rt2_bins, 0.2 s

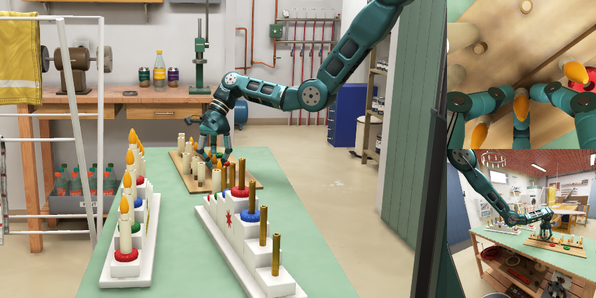R 546 -137 42, 0 0 -100, -75 -66 0, 18, tips 0 -18 152, 17 10 152, -13 7 152. Base. Camera 343 1350 479, 11 -96 -25, -99 -12 1

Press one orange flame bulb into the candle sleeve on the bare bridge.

0 128 128 128 128 128 128 233 128 130 128 126 127 128 125 129 128 128 128 128
